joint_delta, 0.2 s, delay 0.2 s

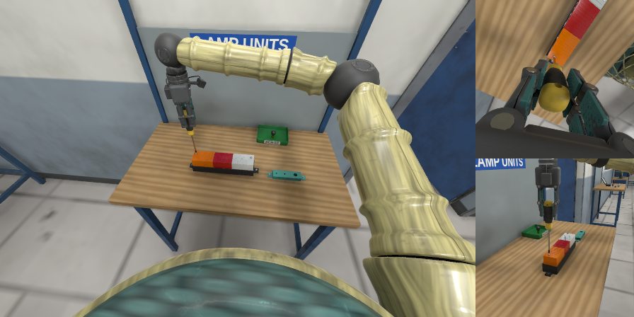R joints 101 4 92 87 -80 -94 -21, 673 252 262, 1 0 -100, -97 -26 0, 32. Torso joints 668. Camera 130 8 656, 68 7 -73, 10 -99 0

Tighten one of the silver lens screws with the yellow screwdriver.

R483497522497483478024491 T499
